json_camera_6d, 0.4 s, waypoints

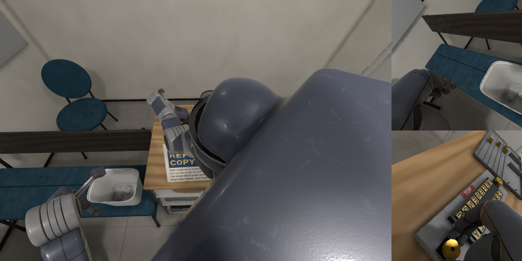R -81 -55 942, -1 59 81, 98 -16 13, 21, tips 12 27 124, 24 64 125, 6 63 124, -10 43 56, -22 42 51. L -352 230 502, 0 59 81, 88 38 -27, 96, tips 15 12 123, 21 -106 124, 4 -106 125, -13 -107 122, -28 -104 102. Base. Head -62 54. Camera 771, 0 -59 -81
{"right": {"position": [-0.081, -0.055, 0.942], "rotation": [-0.205, -0.794, 0.573, 0.979, -0.162, 0.126], "gripper": 0.021, "thumb": [0.012, 0.027, 0.124], "index": [0.024, 0.064, 0.125], "middle": [0.006, 0.063, 0.124], "ring": [-0.010, 0.043, 0.056], "little": [-0.022, 0.042, 0.051]}, "left": {"position": [-0.352, 0.230, 0.502], "rotation": [0.468, -0.715, 0.519, 0.884, 0.379, -0.275], "gripper": 0.096, "thumb": [0.015, 0.012, 0.123], "index": [0.021, -0.106, 0.124], "middle": [0.004, -0.106, 0.125], "ring": [-0.013, -0.107, 0.122], "little": [-0.028, -0.104, 0.102]}, "base": [0.000, 0.000, 0.000], "head": [-1.083, 0.943]}

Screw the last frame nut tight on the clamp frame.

{"right": {"position": [-0.081, -0.056, 0.943], "rotation": [-0.773, -0.514, 0.372, 0.634, -0.622, 0.460], "gripper": 0.033, "thumb": [0.014, 0.021, 0.124], "index": [0.023, 0.071, 0.125], "middle": [0.006, 0.070, 0.124], "ring": [-0.010, 0.042, 0.059], "little": [-0.022, 0.040, 0.054]}, "left": {"position": [-0.352, 0.229, 0.502], "rotation": [0.468, -0.715, 0.519, 0.884, 0.379, -0.275], "gripper": 0.096, "thumb": [0.015, 0.012, 0.123], "index": [0.021, -0.106, 0.124], "middle": [0.004, -0.106, 0.125], "ring": [-0.013, -0.107, 0.122], "little": [-0.028, -0.104, 0.102]}, "base": [0.000, 0.000, 0.000], "head": [-1.081, 0.942]}
